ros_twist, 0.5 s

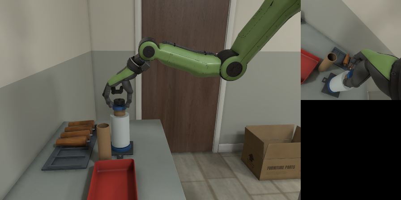R 622 -271 1009, -2 -12 -99, 99 -16 0, 44, tips 19 18 125, 23 77 125, 6 77 125, -10 40 66. Camera 599 450 1251, -12 -95 -30, -99 12 1

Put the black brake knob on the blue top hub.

twist: {linear: {x: 0.004, y: -0.065, z: 0.000}, angular: {x: -0.35, y: 0.02, z: 0.40}}
gripper: {position: 0.046}
thumb: {thumb_x: -0.014, thumb_y: -0.008, thumb_z: 0.001}
index: {index_x: 0.000, index_y: 0.000, index_z: 0.000}
middle: {middle_x: 0.000, middle_y: 0.000, middle_z: 0.000}
ring: {ring_x: 0.000, ring_y: 0.000, ring_z: 0.000}
